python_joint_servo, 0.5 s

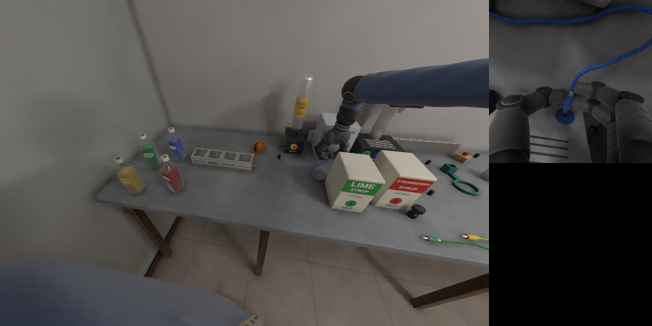R joints 110 6 -120 76 -63 22 37, 906 87 46, 9 6 -99, -57 82 -1, 8, tips 0 -16 159, 15 14 160, -15 13 161. Torso joints 563. Base. Head 35 40. Camera 127 47 568, 62 44 -65, 58 -81 0
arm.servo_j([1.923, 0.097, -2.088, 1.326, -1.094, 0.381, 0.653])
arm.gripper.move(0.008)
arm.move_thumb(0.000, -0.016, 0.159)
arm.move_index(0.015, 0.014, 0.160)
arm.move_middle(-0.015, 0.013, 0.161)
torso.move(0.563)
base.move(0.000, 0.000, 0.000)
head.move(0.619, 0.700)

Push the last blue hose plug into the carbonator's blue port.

arm.servo_j([1.925, 0.113, -2.082, 1.351, -1.069, 0.354, 0.643])
arm.gripper.move(0.000)
arm.move_thumb(0.000, -0.014, 0.157)
arm.move_index(0.015, 0.013, 0.159)
arm.move_middle(-0.015, 0.009, 0.159)
